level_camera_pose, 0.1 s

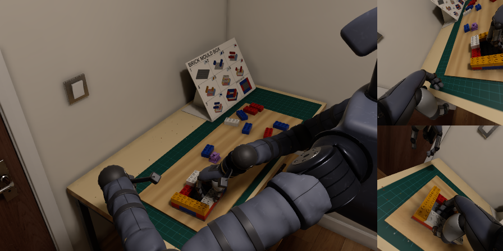R 37 795 783, -1 100 0, -86 -1 51, 26, tips 15 25 124, 23 66 125, 6 66 124, -10 42 56, -22 42 51. L -205 746 715, 0 100 0, 12 0 -99, 42, tips 15 -18 124, 23 -75 125, 7 -75 125, -10 -40 66, -21 -39 60. Camera 852, -2 55 84, 100 4 0
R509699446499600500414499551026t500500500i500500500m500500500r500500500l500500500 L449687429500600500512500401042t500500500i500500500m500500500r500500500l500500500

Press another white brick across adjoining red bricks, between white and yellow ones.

R509703446500600500414500551010t503529490i498484495m500487495 Lm500499499r500500499
